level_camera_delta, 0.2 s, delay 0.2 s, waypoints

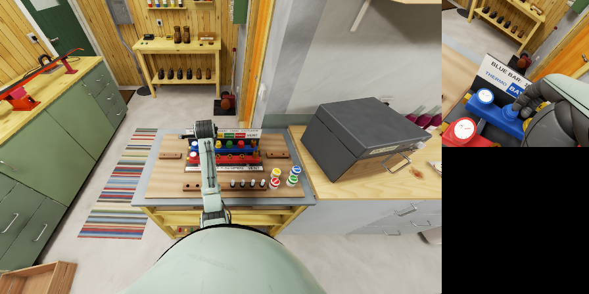R -82 639 556, -5 100 -2, 6 3 100, 91, tips 19 1 149, 30 111 150, 8 110 150, -13 48 80. Base. Head 7 49. Camera 1680, 0 75 66, 100 0 0

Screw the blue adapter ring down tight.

R501489529517469502482t500510500i500490500m500489500r500500500 B500500500 E500500
